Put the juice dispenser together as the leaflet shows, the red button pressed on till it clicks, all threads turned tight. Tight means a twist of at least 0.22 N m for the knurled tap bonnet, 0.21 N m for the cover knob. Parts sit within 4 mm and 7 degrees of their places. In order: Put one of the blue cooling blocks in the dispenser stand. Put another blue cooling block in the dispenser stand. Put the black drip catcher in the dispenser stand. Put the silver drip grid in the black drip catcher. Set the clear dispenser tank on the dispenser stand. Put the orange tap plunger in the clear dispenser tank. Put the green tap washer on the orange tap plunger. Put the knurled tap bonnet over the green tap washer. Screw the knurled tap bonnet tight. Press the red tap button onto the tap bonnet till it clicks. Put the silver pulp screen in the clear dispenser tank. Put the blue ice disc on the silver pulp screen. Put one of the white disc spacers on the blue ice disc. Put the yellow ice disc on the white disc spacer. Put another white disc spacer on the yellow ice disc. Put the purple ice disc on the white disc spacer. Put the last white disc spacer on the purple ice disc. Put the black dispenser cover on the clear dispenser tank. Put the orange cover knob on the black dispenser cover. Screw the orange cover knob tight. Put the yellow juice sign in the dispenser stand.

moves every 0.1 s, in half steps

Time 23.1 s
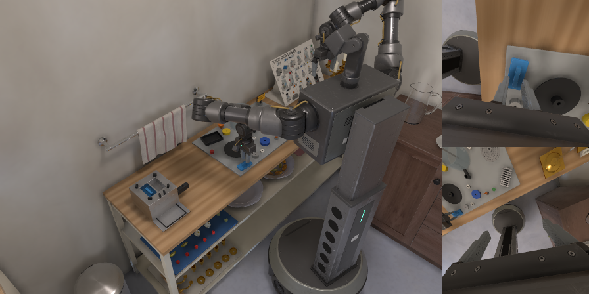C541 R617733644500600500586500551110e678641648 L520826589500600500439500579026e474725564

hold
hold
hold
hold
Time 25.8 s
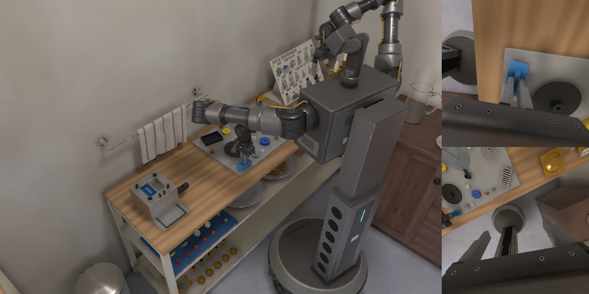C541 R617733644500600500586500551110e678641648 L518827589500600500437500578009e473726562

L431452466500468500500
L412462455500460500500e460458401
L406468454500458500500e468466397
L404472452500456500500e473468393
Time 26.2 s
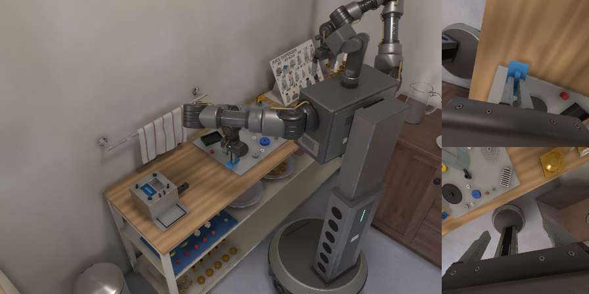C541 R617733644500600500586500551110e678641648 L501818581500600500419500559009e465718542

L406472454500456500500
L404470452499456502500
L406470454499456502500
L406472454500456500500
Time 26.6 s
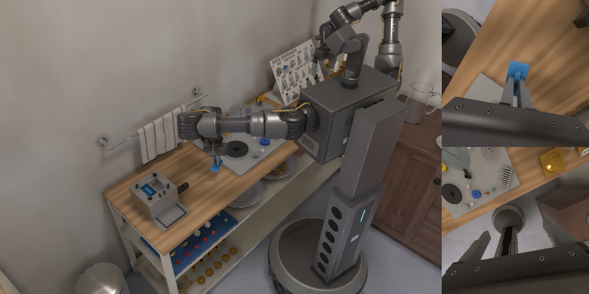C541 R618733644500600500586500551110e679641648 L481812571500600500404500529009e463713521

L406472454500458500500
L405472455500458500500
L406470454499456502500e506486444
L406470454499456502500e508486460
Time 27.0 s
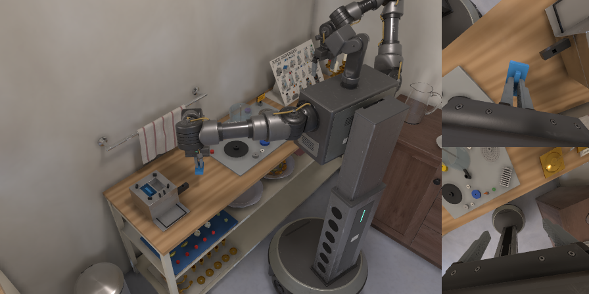C541 R617733644500600500586500551110e679641648 L460806561501600500400501498009e464711506

L406472454499456502500
L406472454499456502500
L404470452500456500500
L406470454500456500500
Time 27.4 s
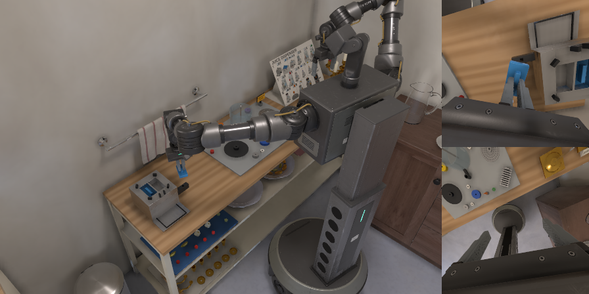C541 R617733644500600500586500551110e678641648 L440800551501600500406501466009e465710500

L405470455499458502500
L408472458499460502500
L417478461499462502500
L434496470499470502500
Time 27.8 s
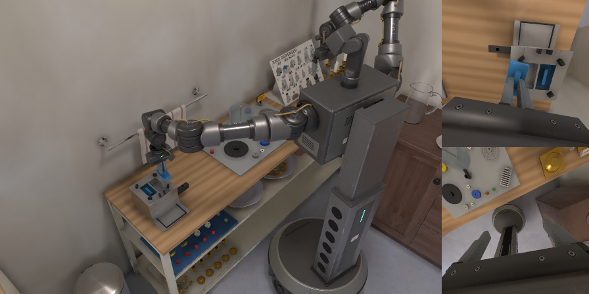C541 R617733644500600500586500551110e678641648 L421795542501600501420501439009e464709503

L451512477499478502500
L472520488499488502500e498502525
L488520497
L498512499
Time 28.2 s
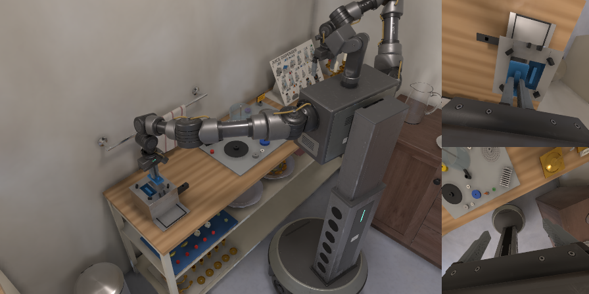C541 R617733644500600500586500551110e678641648 L414798538501600500427501431009e463710508

L503506499499500502500
L502500501
hold
hold
hold
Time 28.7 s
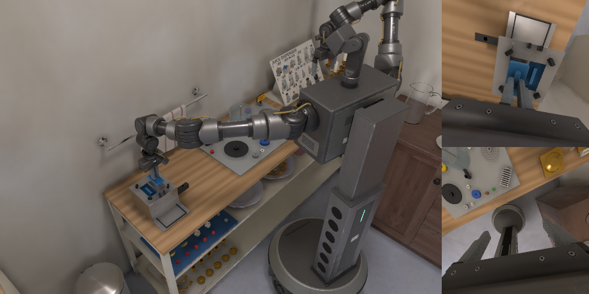C541 R617733644500600500586500551110e678641648 L414799538500600500427500431009e463710508

hold
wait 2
L500514500
L500528500
L501528498
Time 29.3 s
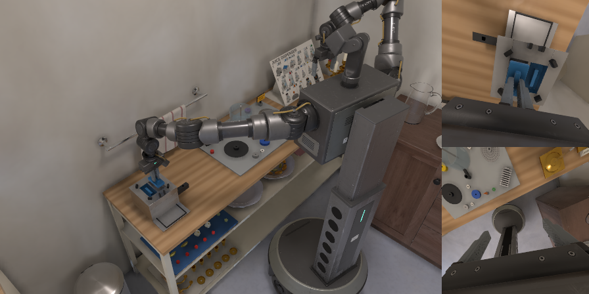C541 R617733644500600500586500551110e678641648 L414803538500600500428500431009e463712509

L500522500
L502516501
L502512501
L500510500
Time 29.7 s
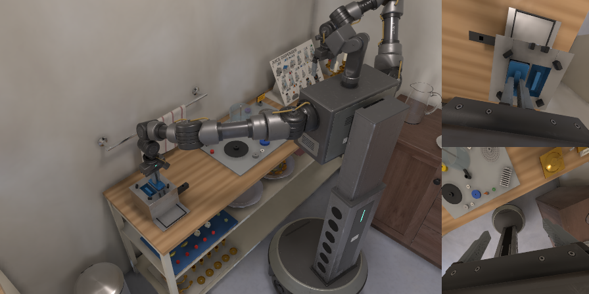C541 R617733644500600500586500551110e678641648 L414806538500600500427500431009e463714509

L501510498
hold
hold
hold
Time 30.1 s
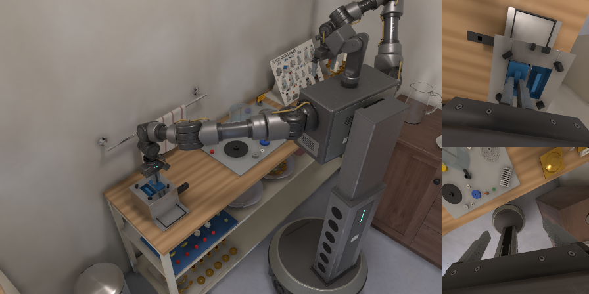C541 R617733644500600500586500551110e678641648 L414807538500600500427500431009e463714509

L500512500
L500524500
L500528500
L500522500
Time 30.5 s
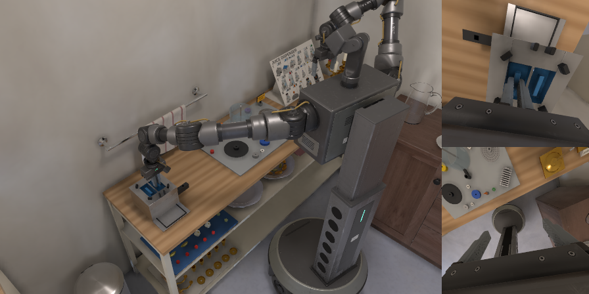C541 R617733644500600500586500551110e678641648 L414812538500600500427500431009e463716511

L500516500
L500510500
hold
hold
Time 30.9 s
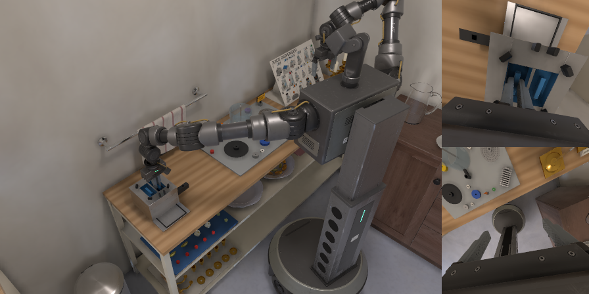C541 R617733644500600500586500551110e678641648 L414813538500600500427500431009e463718511

hold
L500502500500500500507
hold
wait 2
L500496500
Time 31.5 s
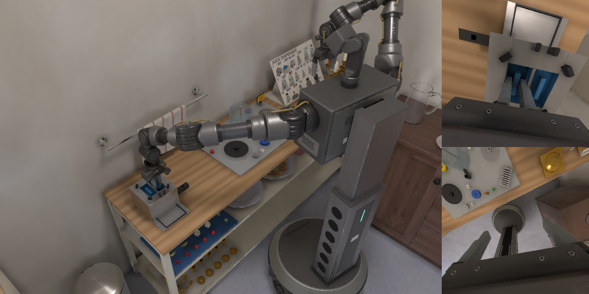C541 R617733644500600500586500551110e678641648 L414814538500600500427500431016e463718512

L502476501
L502452504
L511434519502502501500
L521432541
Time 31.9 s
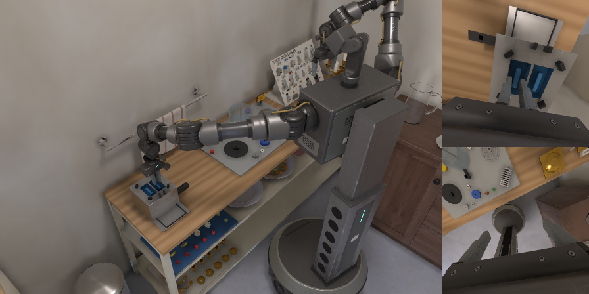C541 R617733644500600500586500551110e678641648 L415805540500600500427500431016e463714509

L533460566503504502500
L540498584503506502500e497490522
L545520595503508502500
L543526597505508503500
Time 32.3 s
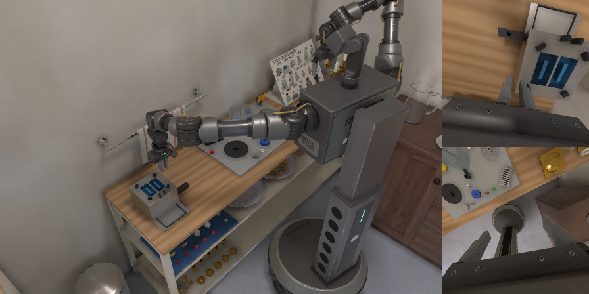C541 R617733644500600500586500551110e678641648 L423802556498600503424500434016e463711513

L546530593505508503500
L547530592505508503500
L546528593505508503500
L546528593505508503500
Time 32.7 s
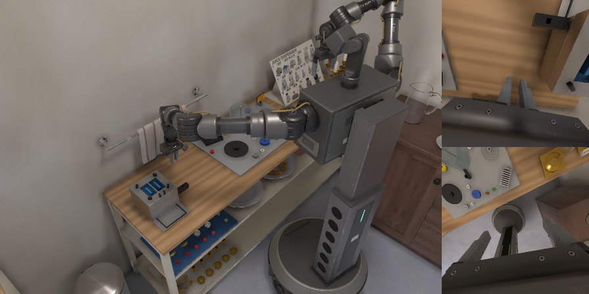C541 R617733644500600500586500551110e678641648 L433808576495600506421500439016e463714523

L546528593505506503500e503510567
L547528594505506503500
L546528593505508503500
L546528593505508503500
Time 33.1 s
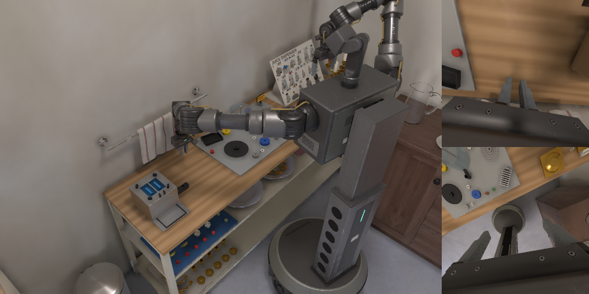C541 R617733644500600500586500551110e678641648 L442814596493599509418500443016e464718538

L545528595505508503500
L545528595505508503500
L546528593505508503500
L546528593506508502500
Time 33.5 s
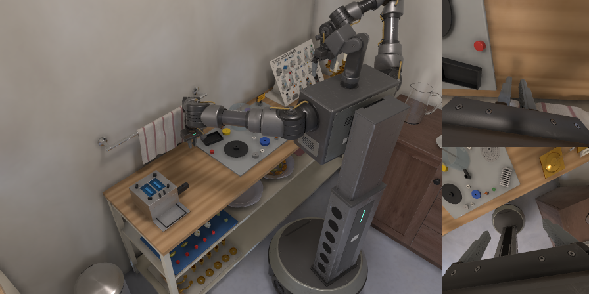C541 R617733644500600500586500551110e678641648 L452821616492599513415500448016e469723554

L543526589506506502500e536522572
L539522579505506503500e536514568
L532520567505506503500
L526516554503504502500
